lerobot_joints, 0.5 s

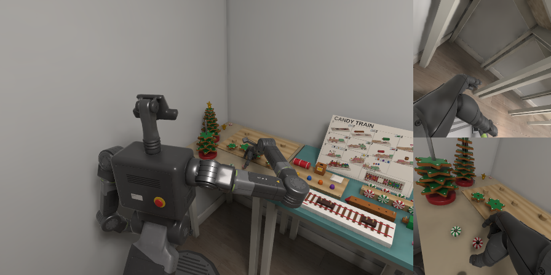R joints 40 73 -34 111 88 -55 21, 460 -290 898, -9 39 -91, 97 23 0, 49, tips 15 3 125, 15 91 126, 6 43 74, -10 40 66, -22 39 59. L joints -12 13 -29 61 127 -39 -47, 180 0 494, -18 -96 -23, -94 10 33, 96, tips 15 12 123, 21 -106 124, 4 -106 125, -13 -107 122, -28 -104 102. Torso joints 239. Base. Camera -620 -468 1670, 82 31 -49, 32 -95 -6
{"right_j1.pos": 40.1, "right_j2.pos": 73.3, "right_j3.pos": -34.0, "right_j4.pos": 110.6, "right_j5.pos": 88.3, "right_j6.pos": -54.7, "right_j7.pos": 21.2, "right_grip.pos": 51, "right_thumb_x.pos": 15.0, "right_thumb_y.pos": 3.2, "right_thumb_z.pos": 124.7, "right_index_x.pos": 15.3, "right_index_y.pos": 90.6, "right_index_z.pos": 125.6, "right_middle_x.pos": 6.2, "right_middle_y.pos": 43.4, "right_middle_z.pos": 74.2, "right_ring_x.pos": -9.8, "right_ring_y.pos": 39.9, "right_ring_z.pos": 65.6, "right_little_x.pos": -21.7, "right_little_y.pos": 39.0, "right_little_z.pos": 59.3, "left_j1.pos": -12.4, "left_j2.pos": 12.8, "left_j3.pos": -29.0, "left_j4.pos": 61.2, "left_j5.pos": 127.2, "left_j6.pos": -38.6, "left_j7.pos": -46.9, "left_grip.pos": 100, "left_thumb_x.pos": 15.0, "left_thumb_y.pos": 12.0, "left_thumb_z.pos": 123.1, "left_index_x.pos": 21.1, "left_index_y.pos": -105.7, "left_index_z.pos": 124.2, "left_middle_x.pos": 4.0, "left_middle_y.pos": -106.2, "left_middle_z.pos": 125.3, "left_ring_x.pos": -12.5, "left_ring_y.pos": -106.9, "left_ring_z.pos": 121.5, "left_little_x.pos": -28.2, "left_little_y.pos": -104.4, "left_little_z.pos": 102.2, "t1.pos": 239.1, "forward.pos": 0.0, "left.pos": 0.0, "turn_left.pos": 0.0}

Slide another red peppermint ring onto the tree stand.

{"right_j1.pos": 39.2, "right_j2.pos": 72.4, "right_j3.pos": -34.6, "right_j4.pos": 109.7, "right_j5.pos": 87.3, "right_j6.pos": -53.6, "right_j7.pos": 20.5, "right_grip.pos": 43, "right_thumb_x.pos": 15.0, "right_thumb_y.pos": 10.2, "right_thumb_z.pos": 124.7, "right_index_x.pos": 15.3, "right_index_y.pos": 82.6, "right_index_z.pos": 125.6, "right_middle_x.pos": 6.2, "right_middle_y.pos": 43.5, "right_middle_z.pos": 74.3, "right_ring_x.pos": -9.8, "right_ring_y.pos": 40.0, "right_ring_z.pos": 65.1, "right_little_x.pos": -21.5, "right_little_y.pos": 39.0, "right_little_z.pos": 59.3, "left_j1.pos": -12.4, "left_j2.pos": 12.8, "left_j3.pos": -29.0, "left_j4.pos": 61.2, "left_j5.pos": 127.2, "left_j6.pos": -38.6, "left_j7.pos": -46.9, "left_grip.pos": 100, "left_thumb_x.pos": 15.0, "left_thumb_y.pos": 11.9, "left_thumb_z.pos": 123.1, "left_index_x.pos": 21.1, "left_index_y.pos": -105.6, "left_index_z.pos": 124.2, "left_middle_x.pos": 3.9, "left_middle_y.pos": -106.2, "left_middle_z.pos": 125.3, "left_ring_x.pos": -12.6, "left_ring_y.pos": -106.9, "left_ring_z.pos": 121.5, "left_little_x.pos": -28.2, "left_little_y.pos": -104.3, "left_little_z.pos": 102.2, "t1.pos": 239.1, "forward.pos": 0.1, "left.pos": -0.1, "turn_left.pos": 0.0}
